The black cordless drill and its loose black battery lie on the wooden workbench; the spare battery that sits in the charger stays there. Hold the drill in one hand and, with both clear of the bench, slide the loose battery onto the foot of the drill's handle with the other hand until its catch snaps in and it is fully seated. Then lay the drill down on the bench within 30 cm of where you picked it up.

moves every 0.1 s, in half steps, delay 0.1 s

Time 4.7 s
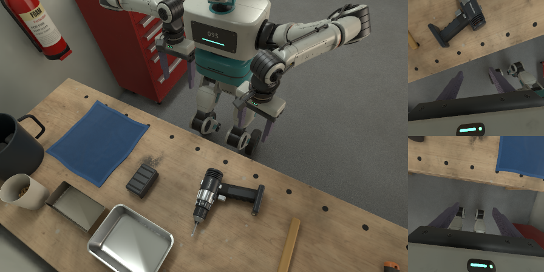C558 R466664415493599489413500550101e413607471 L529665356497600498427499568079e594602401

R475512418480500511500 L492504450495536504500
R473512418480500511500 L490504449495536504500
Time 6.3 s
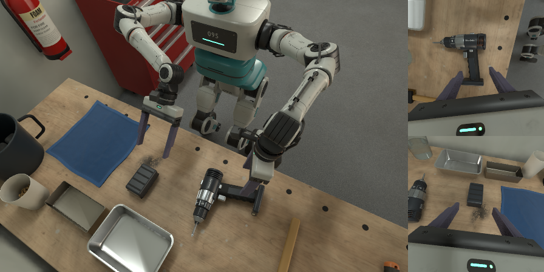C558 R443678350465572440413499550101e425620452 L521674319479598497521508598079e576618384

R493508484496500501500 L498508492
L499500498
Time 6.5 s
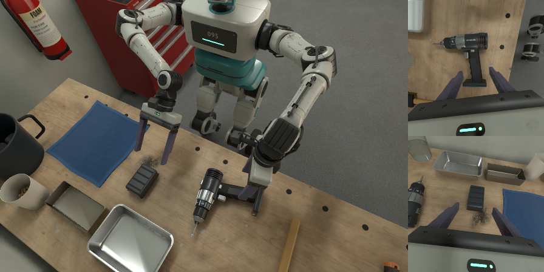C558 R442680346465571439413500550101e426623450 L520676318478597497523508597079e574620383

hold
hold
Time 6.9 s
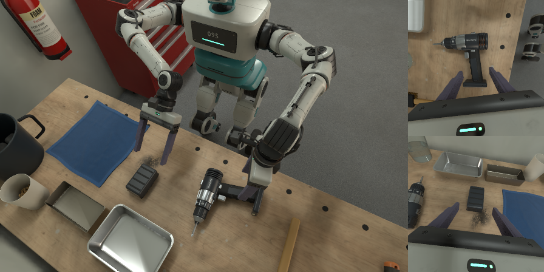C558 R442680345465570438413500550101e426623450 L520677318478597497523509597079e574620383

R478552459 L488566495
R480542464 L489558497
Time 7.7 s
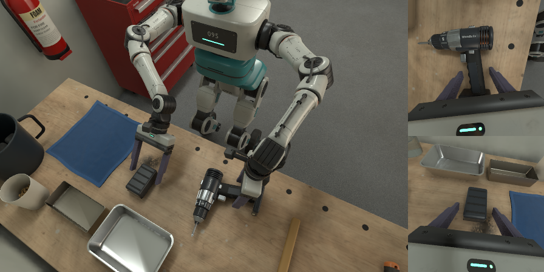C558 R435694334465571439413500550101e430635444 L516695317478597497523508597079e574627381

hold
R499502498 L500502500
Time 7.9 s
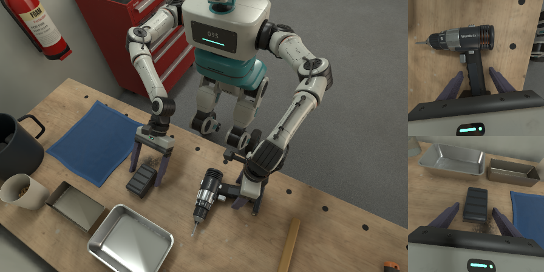C558 R435695333465571439413500550101e431636444 L516697317478597497523508597079e573628381

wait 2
R500500500500500500460 L500500500500500500460
R500500500500500500460 L500500500500500500460
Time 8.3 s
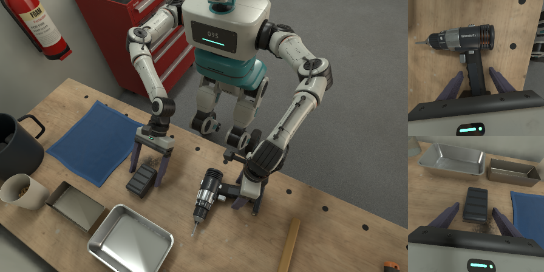C558 R435696333465571439413500550101e431636443 L516697317478597497523508597079e573628380

R500500500500500500460 L500500500500500500460
L500500500500500500460
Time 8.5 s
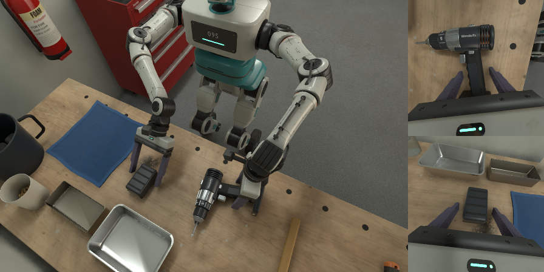C558 R435695333465571439413500550101e431636443 L516697317478597497523508597075e573628380

R500500500500500500460 L500500500500500500460
R500500500500500500460 L500500500500500500490
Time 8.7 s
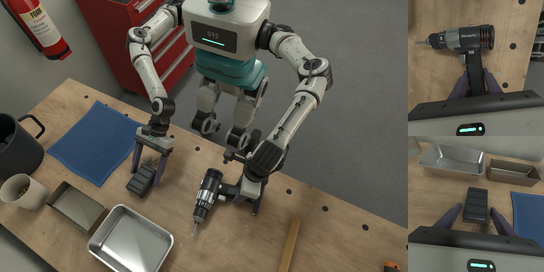C558 R435696333465571439413500550078e431636443 L516697317478597497523508597044e573628380

R500500500500500500490 L500500500498500501490
R500498500500500500490 L500500500497500499490
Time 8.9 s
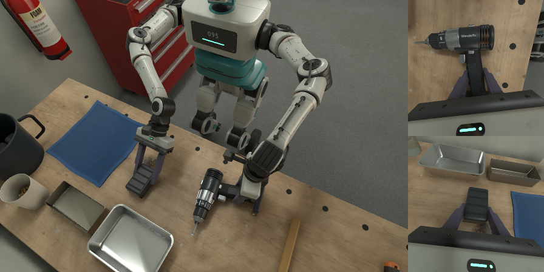C558 R435696333465571439413500550064e431636443 L516697317478597498523507597044e573628380

R500498500500500500490
hold
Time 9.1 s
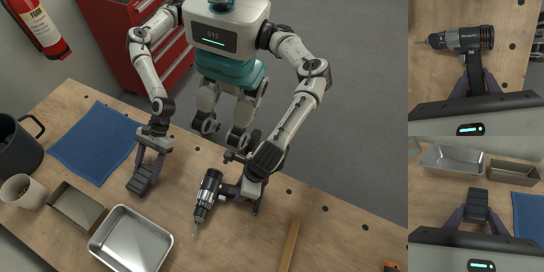C558 R435696333465571439413500550064e431636443 L516697317478598499523507597044e573629380

hold
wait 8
R503474501 L497480499
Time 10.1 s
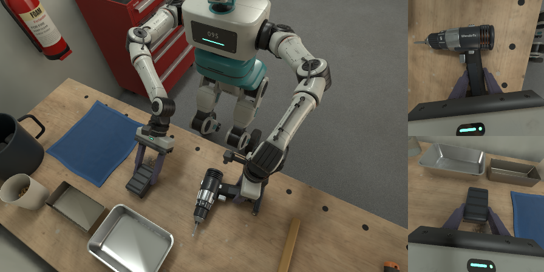C558 R435696333465571439413500550064e431636443 L516697317478598499523506597043e572629380

R505448503499500498500 L496458501496502501500
R513432508499504490500 L494434506499496509500
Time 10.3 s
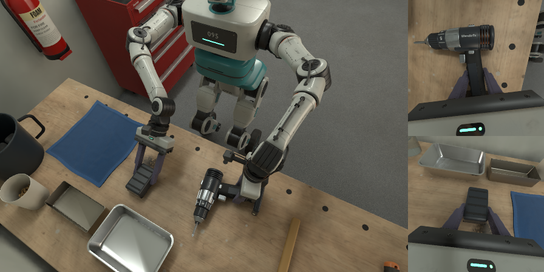C558 R435694333465571439413500550064e431635444 L516696317479598499523506597043e572628380

R519432513498510482500 L488420514504488520490
R523446512496514476500 L488422514508484525490
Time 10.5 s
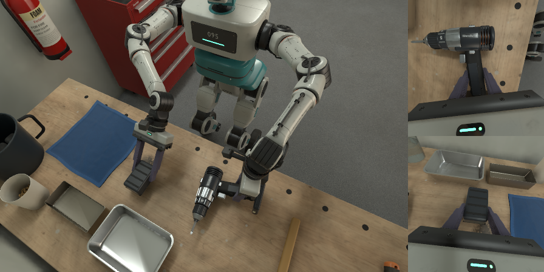C558 R436687333467572439414503551064e431632444 L515691318478598499522506597042e572626381

R522464510495516470500 L487440513511482528490
R520478510496518468500 L489452512514480529500
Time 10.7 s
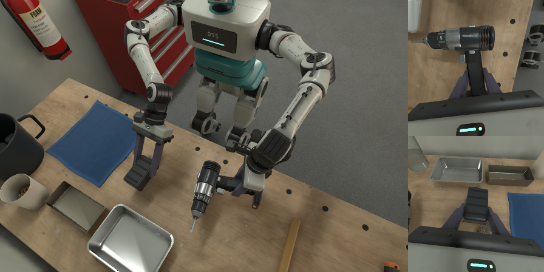C558 R439681335470575440417511555064e431630445 L514683319471596500516505599042e575624382

R518476511496516468500 L490456514514480529500
R521476512496516468500 L488454514514482529500
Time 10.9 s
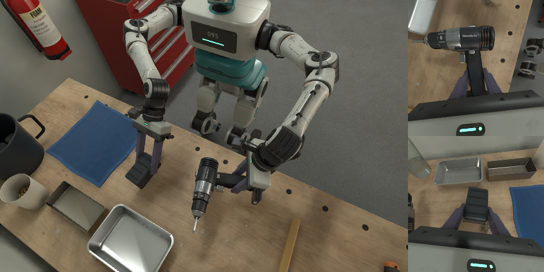C558 R441679335476577441423522560064e430629446 L513679321462592503508500600042e578624383

R523478512496518468500 L488454514514482529500
R525480511496518468500 L488454514512480530500
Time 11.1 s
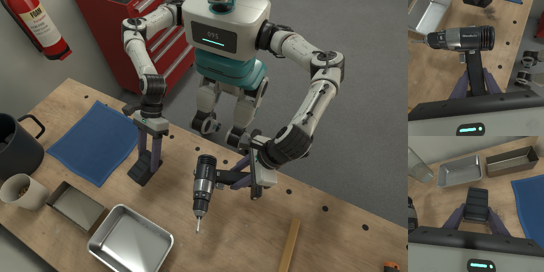C558 R443676337482579442430532564064e429628447 L512675322453588505501495600042e582624383

R526480510494516468500 L488456516511480528500
R527480512496516468500 L487454517511482528500
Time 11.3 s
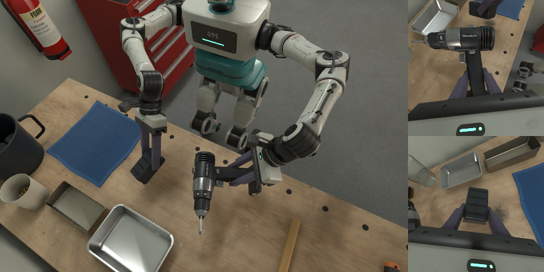C558 R446675338488580442440541569064e428628447 L510671323444583505493489599042e586625384

R525482513496516468500 L488454516514482529500
R527482512496516468500 L490454516512482530500
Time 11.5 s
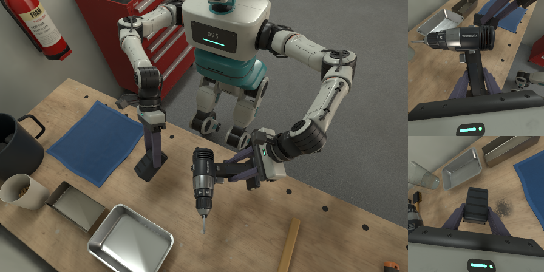C558 R448673339494581441450549571064e426628448 L509667325436577505487484598042e591626385

R530482514496516468500 L490454516511482528500
R530482514496516468500 L488452516511482528500
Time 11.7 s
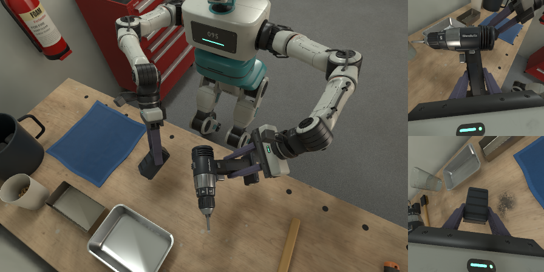C558 R451671340501580440461555574064e423628450 L508663327429570504482477596042e596627387

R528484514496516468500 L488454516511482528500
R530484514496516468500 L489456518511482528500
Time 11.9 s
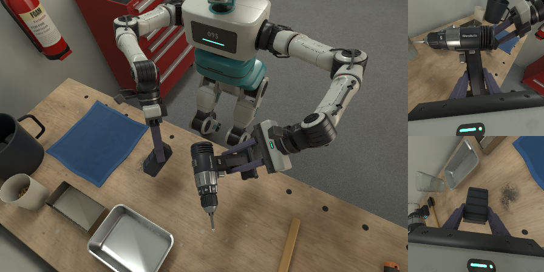C558 R455670341507579439473560575064e421629451 L506658328422563502478470593042e600628389

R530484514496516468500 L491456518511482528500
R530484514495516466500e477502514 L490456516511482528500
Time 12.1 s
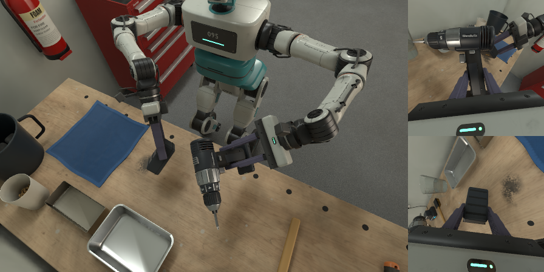C558 R458668342513577437485564575064e418629452 L505654330417555499474462589042e605630391

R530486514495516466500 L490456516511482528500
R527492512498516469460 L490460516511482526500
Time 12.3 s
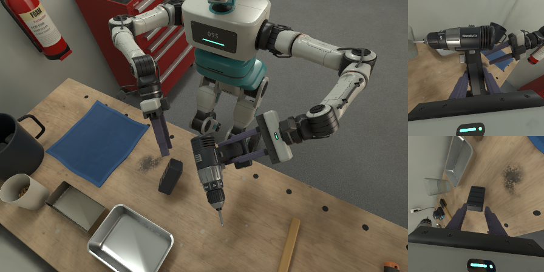C558 R461666344518574435499566575054e416630454 L504650332412547495471455585042e609632393

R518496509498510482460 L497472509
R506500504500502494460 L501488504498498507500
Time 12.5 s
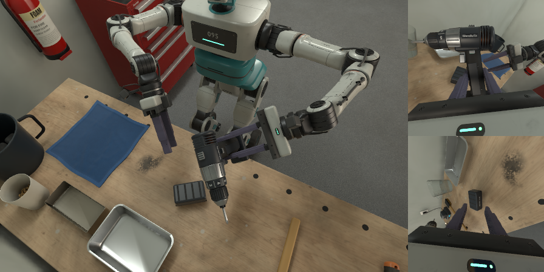C558 R464665345523571433511566574054e414630455 L503646333408539491470448580042e613633396

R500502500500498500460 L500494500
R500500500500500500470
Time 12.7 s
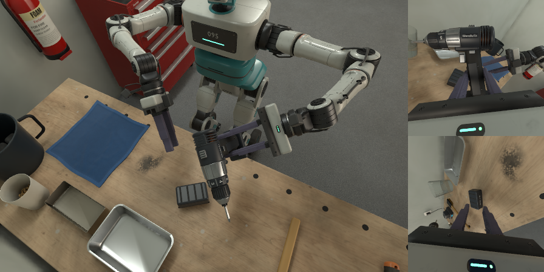C558 R465665345524570432514566574030e413631456 L503645334408537490470446579042e613634396

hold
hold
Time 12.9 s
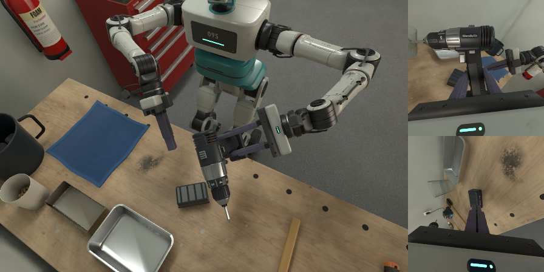C558 R465665345524570433514566574000e413631456 L503645334408537490470446579042e613634396

R506504494502508493540 L501496502498500501500
R513510487503518484540
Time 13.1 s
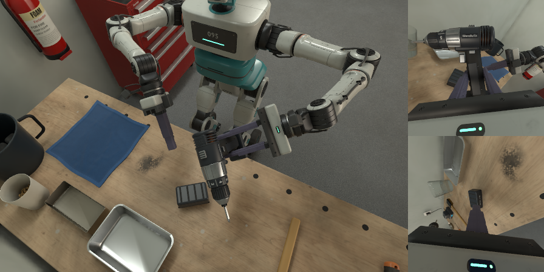C558 R465665345524570433514566574000e413631456 L503645334408537490470446579042e613634396

R515514487503524478540
R509512489503526476540
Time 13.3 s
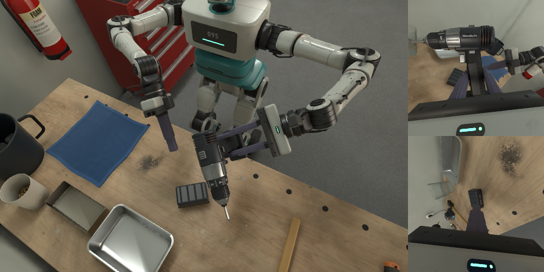C558 R466666344524569432523564573000e414631455 L502646334408538491470446578042e613634396

R510510491503526476540
R511510490505528475540
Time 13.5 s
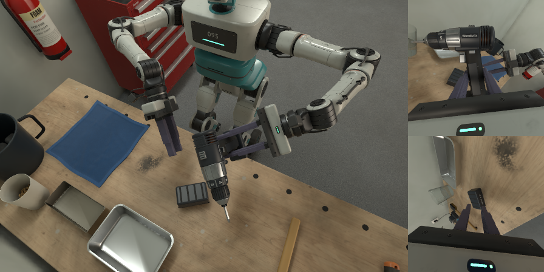C558 R467668342523568431536560571040e415632454 L502646334408538491470446578042e613634396

R513512489505528475540
R511512490503528476540
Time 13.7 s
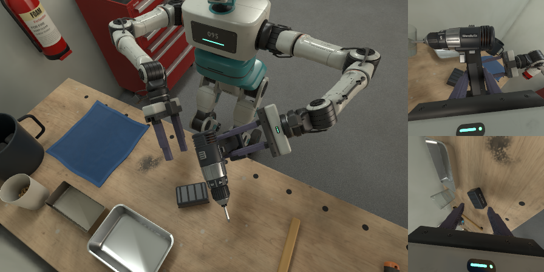C558 R469669341522567429549555568080e416633453 L502646334408538491470446578042e613634396

R510512491503528476528
R511512490504528473500
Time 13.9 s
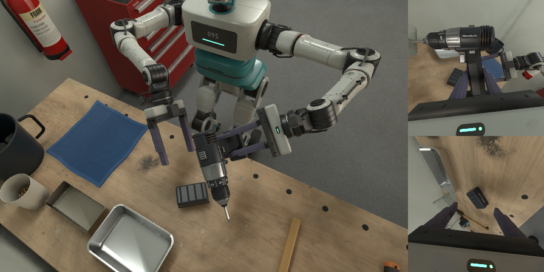C558 R470671340521566428560549563120e417633452 L503646334408538491470446578042e613634396

R511514488504528473500
R509514489505528475500
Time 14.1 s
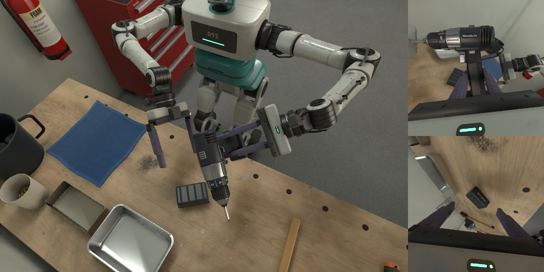C558 R471672338519566427571542556128e418634451 L503646334408538491470446578042e613634396

R509514489505526475500
R509514489503526476500
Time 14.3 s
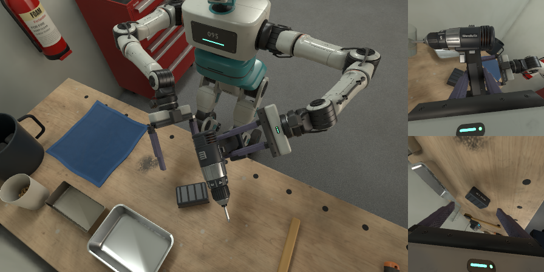C558 R472674337518565426581533549128e420635450 L502646334408538491470446578042e613634396

R509514489503528476500
R509514489505528475500
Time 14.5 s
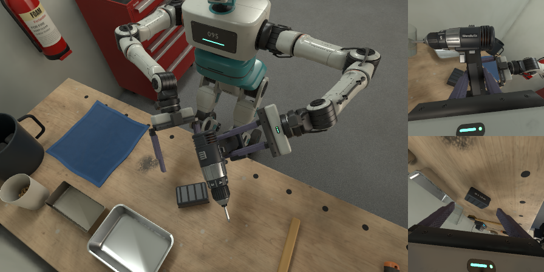C558 R473676335517565425588525541128e421636449 L503646334408538491470446578042e613634396

R507514489505526475500
R507512489503524478500
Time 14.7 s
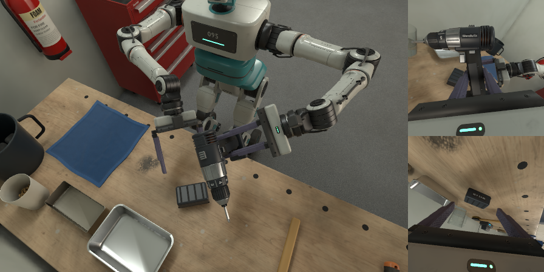C558 R474678334515565425594515531128e423637447 L503646334408538491470446578042e613634396

R506514487503520482500
R508514487502516487500
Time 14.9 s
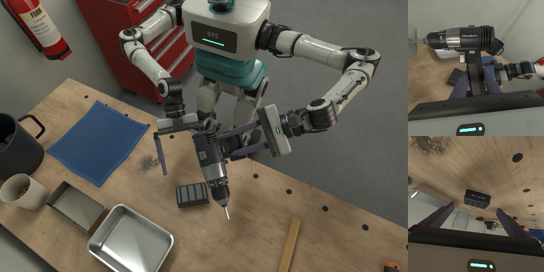C558 R475679333513565425597507523128e424639446 L502646334408538491470446578042e613634396

R504508492499510492500
hold
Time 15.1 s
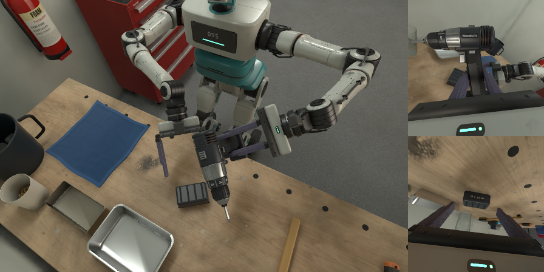C558 R476681331512565425599501516128e427640445 L503646334408538491470446578042e613634396

hold
hold
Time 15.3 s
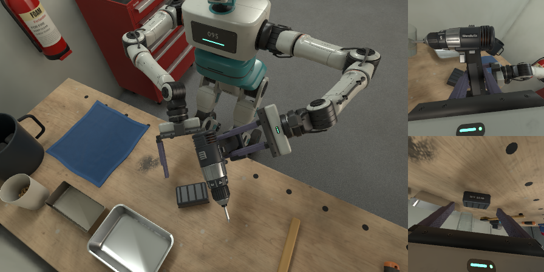C558 R476681331512564424599500515128e427640445 L502646334408538491470446578042e613634396

hold
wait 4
R504518480
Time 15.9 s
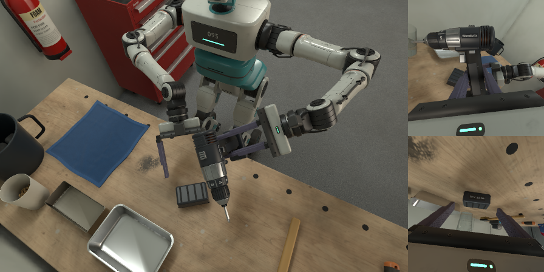C558 R476681331512564424599500515128e427640445 L503646334408538491470446578042e613634396

R507536458
R509544451
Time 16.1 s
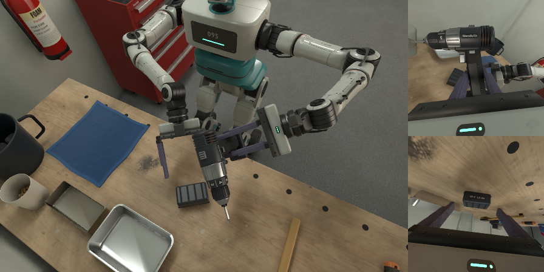C558 R476683329512564424599500515128e428641444 L502646334408538491470446578042e613634396

R507536456500500500500
R506526467
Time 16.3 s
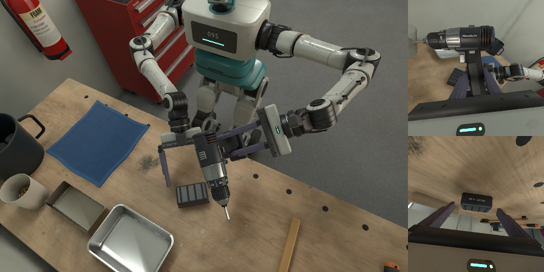C558 R477688323512564424599500515128e434645441 L503646334408538491470446578042e613634396

R503518476
R503512482 L501492502495500504500
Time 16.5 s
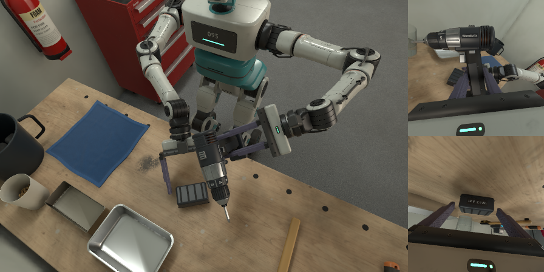C558 R478691319512565425599500515128e440648439 L502646334408538491470446578042e613634396

R502512487
R504510486 L503494501
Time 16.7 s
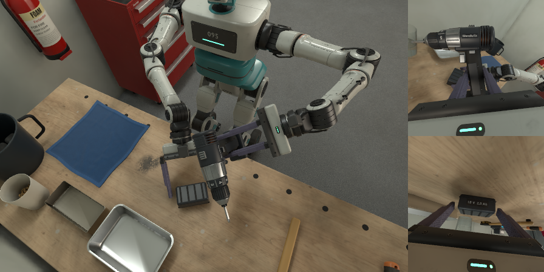C558 R478693317512565425599500515128e443649438 L502646334408538490470446579042e613634396

R502508487
R502504493
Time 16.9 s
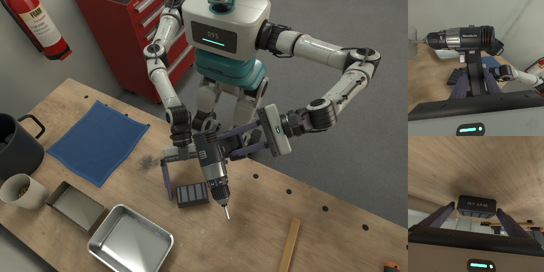C558 R478694315512565425599500515128e446650438 L503646334408537490470446579042e613634396

hold
hold
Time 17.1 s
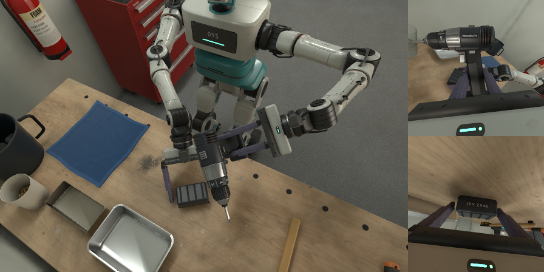C558 R478695314512564424599500515128e448651437 L503646334408537490470446579042e613634396

R499500503500500500460
R499500503500500500460
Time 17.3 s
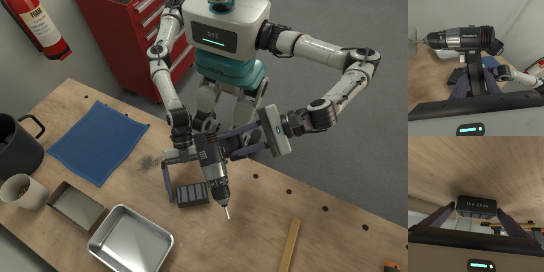C558 R478695314512564424599500515128e448651437 L503646334408537490470446579042e613634396

R501498502500500500460
hold
